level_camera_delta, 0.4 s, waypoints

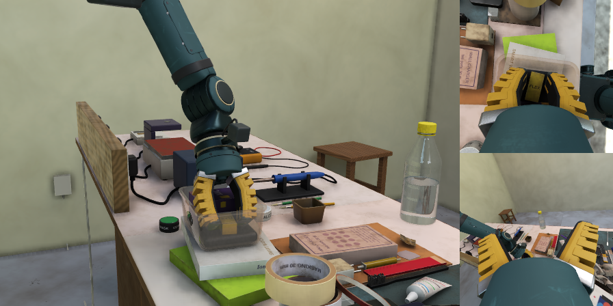R -30 -70 494, 71 7 70, 70 7 -72, 87. L -1 271 697, 17 82 -55, -95 0 -30, 32. Camera 353, 0 24 97, 100 -1 0

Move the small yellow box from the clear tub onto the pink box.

R500500500 L499501500500500500483
